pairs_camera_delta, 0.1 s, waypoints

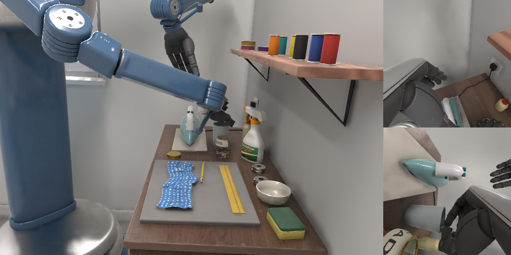R 138 -22 1159, 64 42 65, -54 -36 76, 0, tips 24 53 154, 27 76 157, 10 63 93, -14 60 83, -31 58 75. L 15 -217 1183, 36 92 15, 1 15 -99, 136, tips 21 15 175, 30 -148 177, 6 -149 178, -18 -150 173, -40 -147 146. Camera 401, 4 -96 -28

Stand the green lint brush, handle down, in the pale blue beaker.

R: position x=-1 y=-1 z=+0 rotation rx=+0.2 ry=+0.2 rz=+0.2 thumb thumb_x=+0 thumb_y=-3 thumb_z=+0 index index_x=+0 index_y=+4 index_z=+0 middle middle_x=+0 middle_y=+0 middle_z=+2 ring ring_x=+0 ring_y=+0 ring_z=+2 little little_x=+1 little_y=-1 little_z=+1 | L: position x=-1 y=-1 z=+0 rotation rx=+0.0 ry=+0.0 rz=-0.1
